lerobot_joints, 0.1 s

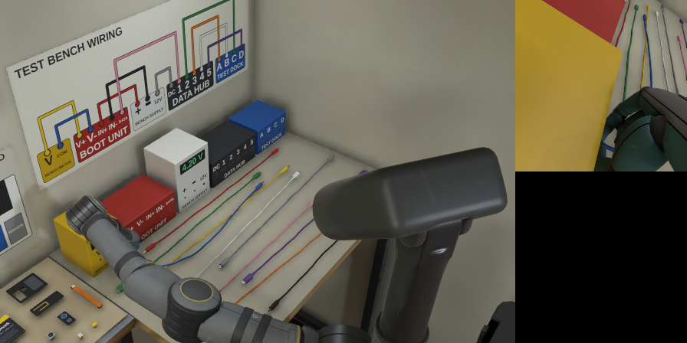R joints 151 -78 102 44 46 84 97, 633 -20 33, 20 14 -97, -25 -95 -19, 0, tips 12 33 91, 16 44 92, 6 38 53. Torso joints 501. Base. Camera -162 539 995, 48 -64 -61, -79 -61 2
{"j1.pos": 150.7, "j2.pos": -78.0, "j3.pos": 102.0, "j4.pos": 43.5, "j5.pos": 46.4, "j6.pos": 83.8, "j7.pos": 96.8, "grip.pos": 0, "thumb_x.pos": 12.4, "thumb_y.pos": 33.0, "thumb_z.pos": 90.9, "index_x.pos": 15.9, "index_y.pos": 43.9, "index_z.pos": 91.9, "middle_x.pos": 5.8, "middle_y.pos": 37.5, "middle_z.pos": 53.1, "t1.pos": 501.0, "forward.pos": 0.0, "left.pos": 0.0, "turn_left.pos": 0.0}

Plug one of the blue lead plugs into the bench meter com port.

{"j1.pos": 153.6, "j2.pos": -78.9, "j3.pos": 102.3, "j4.pos": 38.1, "j5.pos": 46.7, "j6.pos": 85.4, "j7.pos": 98.9, "grip.pos": 0, "thumb_x.pos": 16.4, "thumb_y.pos": 44.0, "thumb_z.pos": 83.9, "index_x.pos": 17.9, "index_y.pos": 32.9, "index_z.pos": 84.9, "middle_x.pos": 5.8, "middle_y.pos": 37.5, "middle_z.pos": 55.1, "t1.pos": 501.0, "forward.pos": 0.2, "left.pos": 0.0, "turn_left.pos": 0.0}
